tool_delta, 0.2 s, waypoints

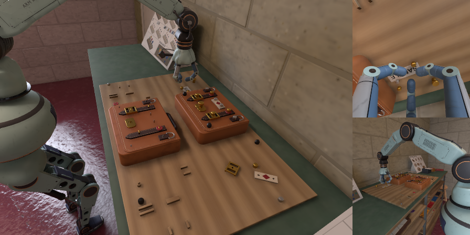R 39 446 811, -1 100 0, 53 1 85, 22, tips 0 -19 132, 16 9 133, -16 9 133. Base. Camera 503, 2 63 78, 100 -3 0

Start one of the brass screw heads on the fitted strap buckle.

R499506501500500499501t500500500i500500500m500500500 B500500500
